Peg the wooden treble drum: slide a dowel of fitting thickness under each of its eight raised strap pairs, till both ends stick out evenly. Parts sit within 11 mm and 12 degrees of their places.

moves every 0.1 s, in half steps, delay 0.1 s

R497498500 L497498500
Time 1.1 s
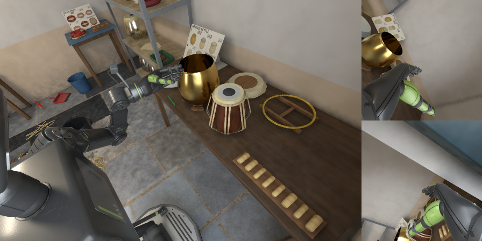C548 R548598253488487599599509513096t515488623i521606624m504606625r487607622l472604602e478661207 L476584381598488483481483403096t515512623i521394624m504394625r487393622l472396602e387652374

Rm500498500
Ri498500500m500481499r500489501l500498501
Ri496500500m500456485r500458494l502476507
Ri495500500m502445462r502437467l506446496
Rm502459456r503450448l507439468
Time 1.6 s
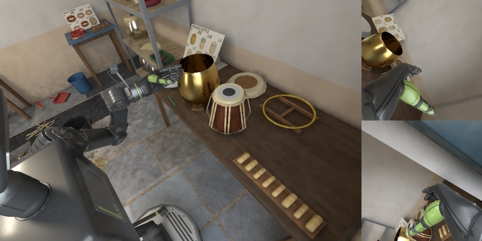C548 R548599253488487599599509513080t515488623i517606624m504561609r488562613l474576609e478661207 L476584381598488483481483403096t515512623i521394624m504394625r487393622l472396602e387652374

Ri498500500m502483469l505462455
Rl501489465
Rm500499494l500500486
Rm500500496r500500495l501500495
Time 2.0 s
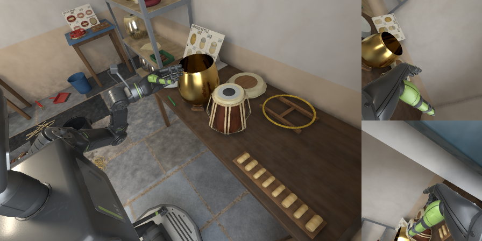C548 R548599253488487599599509513072t515488623i515605624m506544577r490540571l478538563e478661207 L476584381598488483481483403096t515512623i521394624m504394625r487393622l472396602e387652374

Rl501501497 B502503503
Rr500501497l500501497 B507511512
Rl500501499 B513521524
B519532535
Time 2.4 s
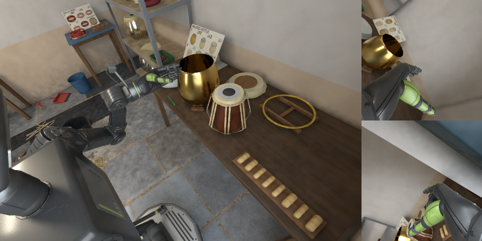C548 R548599261485487598598509516072t515488623i515606624m506544575r490540566l479539560e479661215 L472584387598488486484484403096t515512623i521394624m504394625r487393622l472396602e382652378

B524541545
B528548553
B531553558
B532557561
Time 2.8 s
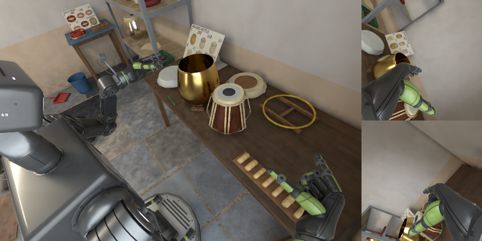C548 R543598307470488595595509531072t515488623i515606624m506544575r490541566l479539560e483661249 L449584420599488501499483401096t515512623i521394624m504394625r487393622l472396602e362652396

B531556561
B530554560
B528549554
B525543547
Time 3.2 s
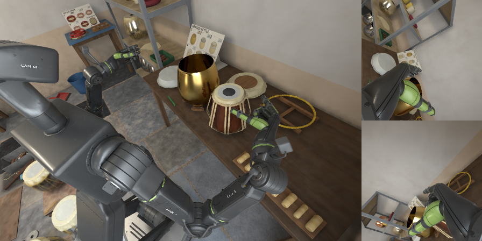C548 R529598357454488588588509547072t515488623i515606624m506544575r490541566l479539560e480661289 L417585451598488519516483403096t515512623i521394624m504394625r487393622l472396602e336652412

B520534538
B515525527
B508514515
hold
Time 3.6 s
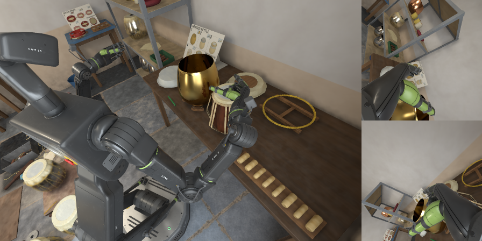C548 R519598380447488584583509554072t515488623i515606624m506544575r490541567l479539560e476661308 L399585465596488527525483405096t515512623i521394624m504394625r487393622l472396602e322652418

hold
hold
hold
hold
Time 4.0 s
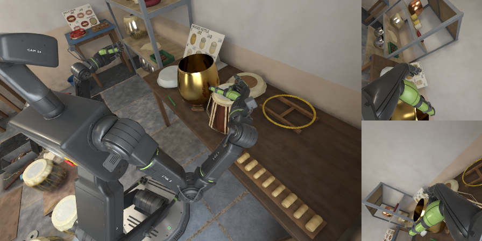C548 R520599379447487584583509554072t515488623i515606624m506544575r490541567l479539560e477661307 L400584463596488527525483405096t515512623i521394624m504394625r487393622l472396602e322652418

hold
hold
hold
hold
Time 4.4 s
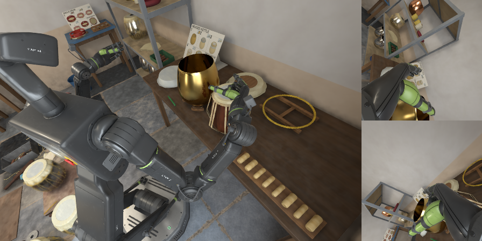C548 R519598379447487584583509554072t515488623i515606624m506544575r490541567l479539560e477661308 L400584464596488527525483405096t515512623i521394624m504394625r487393622l472396602e322652418

hold
R498496499502500501500
R498492499505500506500
R498488499506500512500e498500496
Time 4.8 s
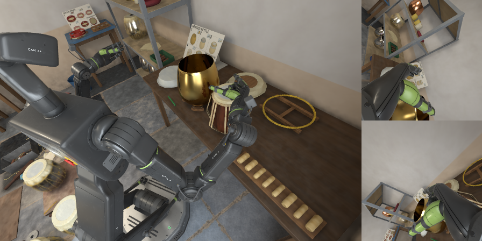C548 R520598379447485583583510555072t515488623i515606624m506544575r490541567l479539560e476661308 L400584464596488527525483405096t515512623i521394624m504394625r487393622l472396602e322652418

R500484497510500517500e497500490
R499480494513498522500e494502491
R500476493516498529500e492502494
R503474492519498534500e490502493
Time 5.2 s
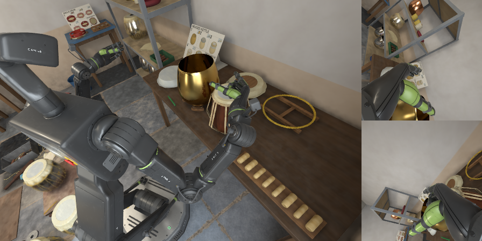C548 R520594378450469581580519557072t515488623i515606624m506544575r490541567l479539560e475661306 L400584464596488527525483405096t515512623i521394624m504394625r487393622l472396602e322652418

R504472491523496540500e490504490
R507470488525494544500e488504489
R510468483527494548500e488502489
R514468478529492554500e487504488
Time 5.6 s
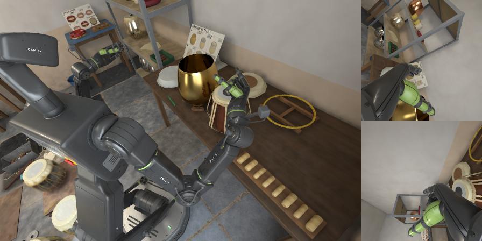C548 R523586375461441571570532564072t515488623i515606624m506544575r490541566l479539560e473662304 L400584464596488527525483405096t515512623i521394624m504394625r487393622l472396602e322652418

R516470475533488560500e485504486
R520472473538486563500e484504485
R526476469540484567500e482502484
R530482463542480571500e483502482
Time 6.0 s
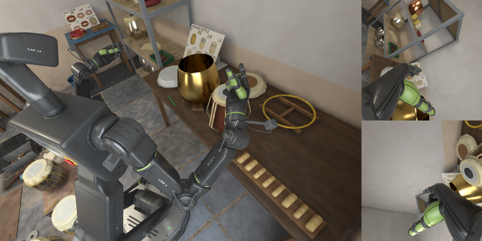C548 R528580369490413549544540580072t515488623i515606624m506544575r490541566l479539560e470662300 L400584464596488527525483405096t515512623i521394624m504394625r487393622l472396602e322652418

R534488461545478574500e482502481
R537496460549476574500e480504483
R538506459552472577500
R541516456556470579500
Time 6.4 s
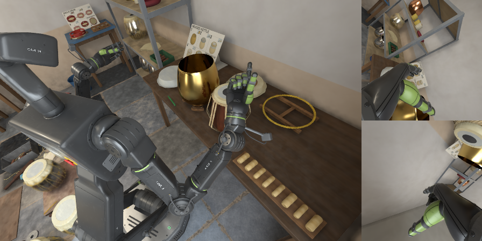C548 R539579359535408518508523597072t515488623i515606624m506544575r490541566l479539560e466663296 L400584464596488527525483405096t515512623i521394624m504394625r487393622l472396602e322652418

R541524456558470579500
R541534458561470578500
R537544460567470578500
R536552462570472577500
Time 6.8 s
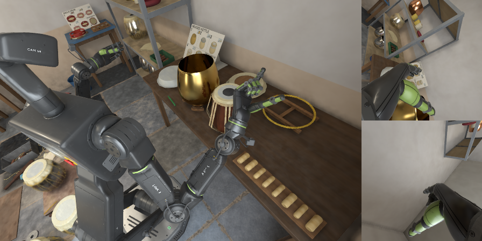C548 R549587349580441497485474595072t515488623i515606624m506544575r490541567l479539560e461662291 L400584463596488527525483405096t515512623i521394624m504394625r487393622l472396602e322652418

R532558464571474576500e479498482
R525564466573476572500e478498479
R520570467577480570500e476498479
R514572471578484569500e477496480
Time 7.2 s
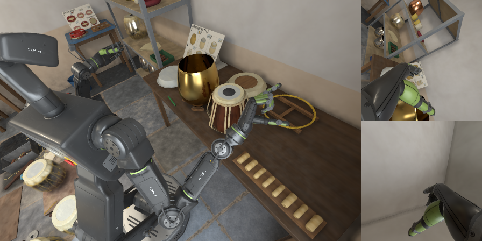C548 R557604342600494497498423564072t515488623i515606624m506544575r490541567l479539560e457662287 L400584463596488527525483405096t515512623i521394624m504394625r487393622l472396602e322652418

R509574472578488566500e478494479
R504576475577492560500e480494480
R500578480576498559500e483494482
R497580488572504557500e488496489
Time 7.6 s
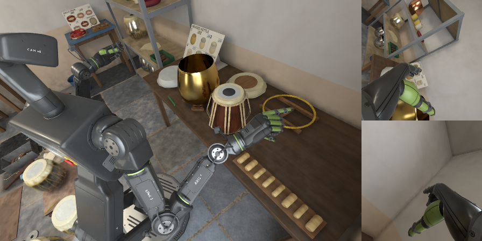C548 R558622337592538514536408514072t515488623i515606624m506544575r490541567l479539560e452661283 L400584463596488527525483405096t515512623i521394624m504394625r487393622l472396602e322652418

R495586496569510554500e494500498
R494586505564514551500e499502504
R492586511560518547500e502504507
R487582510554522541500e503504510
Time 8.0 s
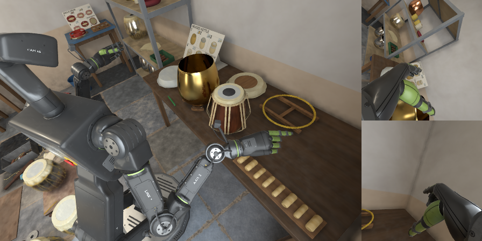C548 R556642338575559531566432468072t515488623i515606624m506544575r490541567l479539560e451661283 L400584463596488527525483405096t515512623i521394624m504394625r487393622l472396602e322652418

R484574508548524536500e504504508
R480568507544524535500e502502507
R476562505539526532500e502502507
R476558502532526527500e502502507
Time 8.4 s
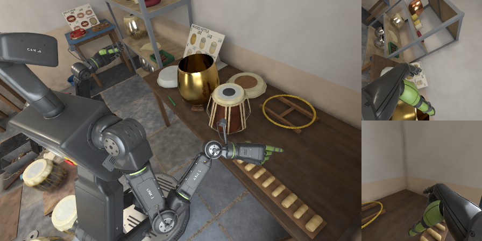C548 R552658340565564540571466438072t515488623i515606624m506544575r490541567l479539560e451662285 L400584463596488527525483405096t515512623i521394624m504394625r487393622l472396602e322652418

R477550500528524523500e504504505
R480542500524522518500e504502505
R480536500521520516500e502502504
R480530500516518515500e502502504
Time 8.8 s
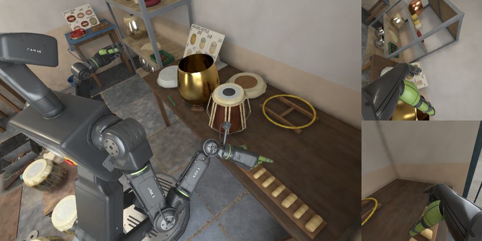C548 R548668340563566542563489423072t515488623i515606624m506544575r490541567l479539560e451663286 L400584463596488527525483405096t515512623i521394624m504394625r487393622l472396602e322652418

R483524500513516512500e502502504
R488516499510512507500e503500502
R491510498506508505500e502500501
R494506498502504504500e502500501
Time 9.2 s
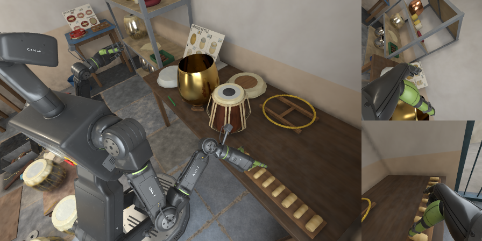C548 R545672340562567541555499417072t515488623i515606624m506544575r490541567l479539560e452663287 L400584463596488527525483405096t515512623i521394624m504394625r487393622l472396602e322652418

hold
R500500500500500500500
R500498500
hold
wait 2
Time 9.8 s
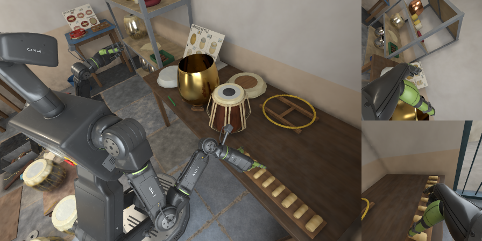C548 R545673340562567541555500416072t515488623i515606624m506544575r490541567l479539560e452663287 L400584463596488527525483405096t515512623i521394624m504394625r487393622l472396602e322652418

hold
R497496500
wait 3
R484488498498500499500t500511501i500489501
R463482500495500496500
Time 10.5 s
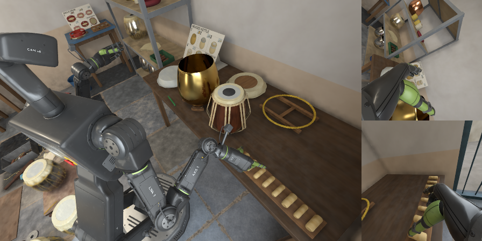C548 R545672340562567541555500416071t515488623i515605624m506544575r490541567l479539560e451663286 L400584463596488527525483405096t515512623i521394624m504394625r487393622l472396602e322652418

R443498510490500493500t500514501i500487501e465502496
R428522523484500491500t500512500i500487500e452506501
R420536530481500488500t500513500i500487500e460502497
R424540531482500487500t500512500i500488500e476500495
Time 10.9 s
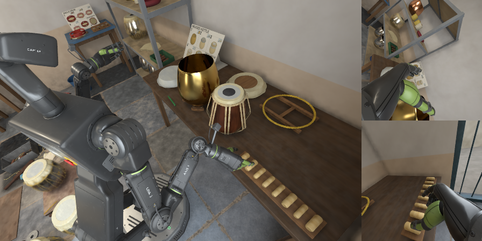C548 R532674343566567535554490417044t515506625i515586625m506544575r490541567l479539560e442664286 L399584463596488527525483405096t515512623i521394624m504394625r487393622l472396602e322652418

R451548526487500490500t500511500i500488500e487502500
R480554520494500495500t500510500i500490500e504502505
R499546514t500509500i500495500e512500504
R507532508t500500499i500497500
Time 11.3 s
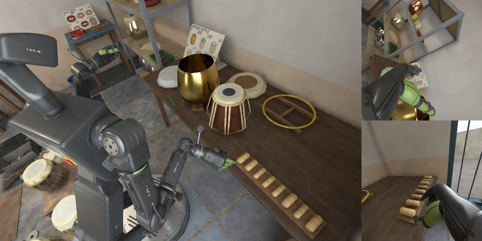C548 R523684347570565529553480418024t515519625i516572625m506544574r490541567l479539560e442664287 L399584464596488527525483405096t515512623i521394624m504394625r487393622l472396602e322652418

R505516504t501511498i501485497m500500498r500500498l500500498
Rt500503499i500496499m500500499r500500499l500500499
Rt501514497i501489497m500500498r500500498l500500498
R501498498498500499500t500497501i499507501m500500501r500500501l500500501
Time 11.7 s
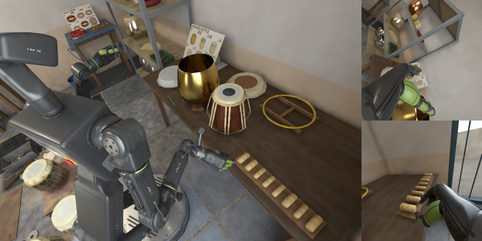C548 R524688348570565529553480418012t516526623i516564624m506544573r490540565l479539559e442664287 L399584464596488527525483405096t515512623i521394624m504394625r487393622l472396602e322652418

Ri499507502
Rt499493502
hold
hold
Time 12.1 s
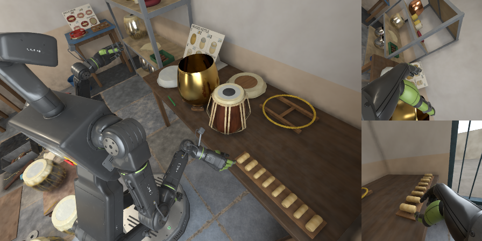C548 R524688348570565529553479418018t515524624i515570626m506544574r490540566l479539560e442664287 L399584464596488527525483405096t515512623i521394624m504394625r487393622l472396602e322652418

R513506500502500501500
R529516502503500502500
R536528502505500504500
R538534503505500504500
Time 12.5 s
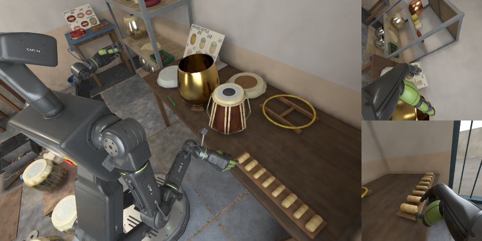C548 R529691348569566530553481417019t515523624i515570626m506544574r490540566l479539560e445665289 L399584464596488527525483405096t515512623i521394624m504394625r487393622l472396602e322652418

R531536506
R522532507e519504514
R516524505
R512516504
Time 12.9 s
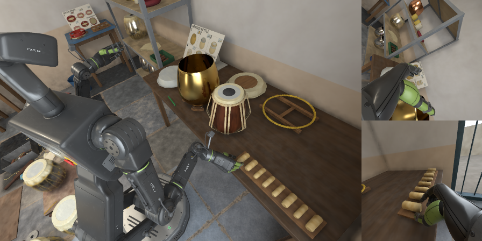C548 R535698350569566531553483417019t515523624i515570626m506544574r490540566l479539560e448665291 L400584464596488527525483405096t515512623i521394624m504394625r487393622l472396602e322652418

R504510501
R500502500
hold
hold
Rt500505500i500494500
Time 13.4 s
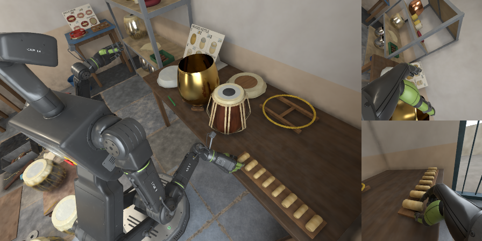C548 R536699350569566531553483417018t516524624i515570626m506544574r490540566l479539560e449666292 L399584464596488527525483405096t515512623i521394624m504394625r487393622l472396602e322652418

hold
Rt499505500i500494500
Rt500505500i500499499
Rt500504499i501493498
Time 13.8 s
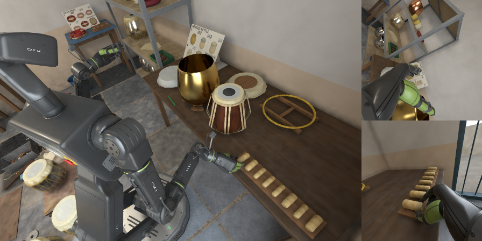C548 R536699350569566531553483417012t515528625i515567626m506544574r490540566l479539560e449666292 L400584463596488527525483405096t515512623i521394624m504394625r487393622l472396602e322652418

Rt501512497i502485496m500500498r500500497l500500498
Rt501519494i503478493m500500497l501500497
Rt501521493i503477492m500500497r500500497
R499488502503500502500t502521493m500500497r500500497l501501497
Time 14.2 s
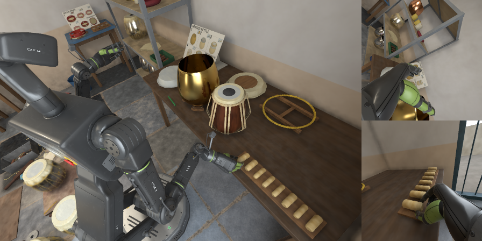C548 R536699350569566531553483417010t515529624i515565625m506544571r490540563l479539557e449666292 L400584463596488527525483405096t515512623i521394624m504394625r487393622l472396602e322652418

R499468502506500505500m500500497
R499456502514500511500m500500497r500500497l500500498
R498458503524500518500m500500497r500500497l500500498
R496472505534498525500e502492484
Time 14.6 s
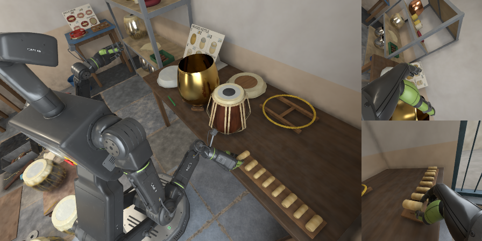C548 R535692351563568538554496416010t515529624i515565625m506544568r491540560l479540554e448665290 L399584464596488527525483405096t515512623i521394624m504394625r487393622l472396602e322652418

R494490508540498530500m500500497r500501497l500501498e502492481
R492498511544498531500e498494483
R486502515546498532500m500500497l500501498e494494485
R485502516546498532500m500501498r499501499e495494486
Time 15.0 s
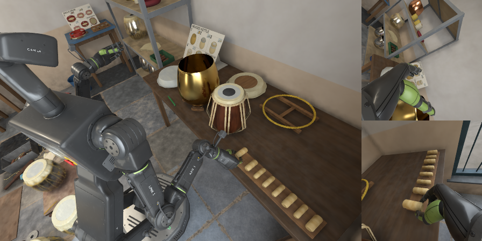C548 R533691354547564560553534422010t516529624i515565625m506544565r491541557l479541552e448664287 L400584463596488527525483405096t515512623i521394624m504394625r487393622l472396602e322652418

R487500518546498535500e498494486
R486496519546498535500e498494486
R484490521546498532500m500500499r500501499e500492487
R483488520546496532500
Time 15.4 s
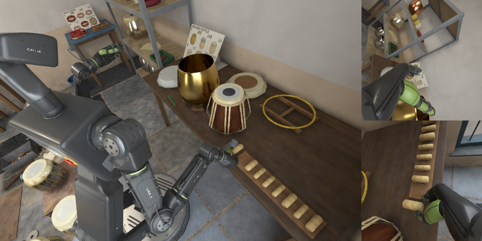C548 R529690359532549581541570441011t516529624i515565625m506545563r490542556l478541551e448662284 L400584463596488527525483405096t515512623i521394624m504394625r487393622l472396602e322652418

R484484518545496534500
R487478518542498531500
R488476519540498527500
R492478521535498524500
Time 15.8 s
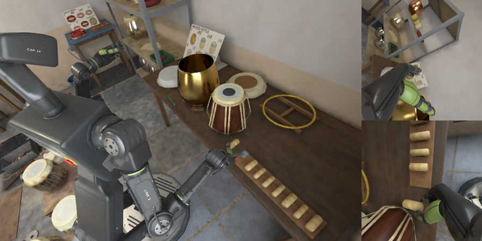C548 R526685364521528594523592468011t516529624i515565625m506545562r490542556l478541551e448662283 L400584463596488527525483405096t515512623i521394624m504394625r487393622l472396602e322652418

R496482525527498520500
R502486527521498516500
R507492528516498509500
R506496522508498506500
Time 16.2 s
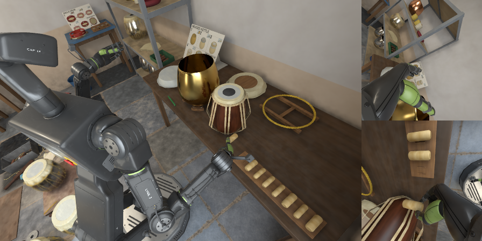C548 R526682369518514597513598484011t516529624i515565625m506545562r490542556l478541551e450663286 L400584463596488527525483405096t515512623i521394624m504394625r487393622l472396602e322652418

R502498511503500502500
hold
hold
hold
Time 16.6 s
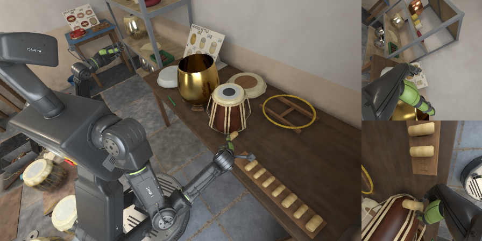C548 R527682371517513598511598485011t516529624i515565625m506545562r490542556l478541551e451663287 L400584463596488527525483405096t515512623i521394624m504394625r487393622l472396602e322652418

R500498500
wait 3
R506502509500498497500
R512506517501498496500
R513506522501498496500
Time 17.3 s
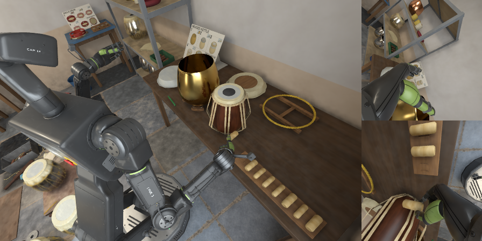C548 R528683372517512598513598485011t516529624i515565625m506545562r490542556l478541551e452664289 L400584463596488527525483405096t515512623i521394624m504394625r487393622l472396602e322652418

R509502524
R509500522
R512500521500502500500
R514500518500504500500
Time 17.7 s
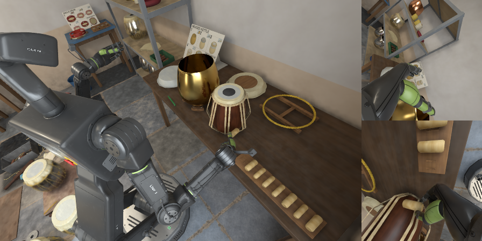C548 R530684377517512598514598485011t516529624i515565625m506545562r490542556l478541551e455665292 L400584464596488527525483405096t515512623i521394624m504394625r487393622l472396602e322652418

R515498516500506500500
R516498515500508500500
R520498517500508500500t501521493e514502515
R521500518500510500500
